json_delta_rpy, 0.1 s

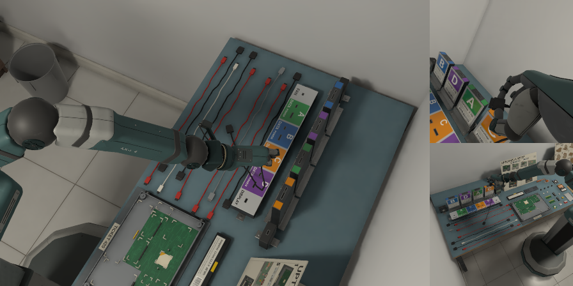R 367 -682 246, 27 -22 -94, 16 -95 27, 8, tips 16 30 107, 24 62 109, 7 45 63. Base. Camera -157 -789 1431, 41 18 -89, 27 -96 -7

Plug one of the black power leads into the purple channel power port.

{"arm": {"position": {"x": -4.3, "y": 8.9, "z": 5.0}, "rotation": {"roll": -1.3, "pitch": 3.1, "yaw": 2.4}, "grip": 0.00}}
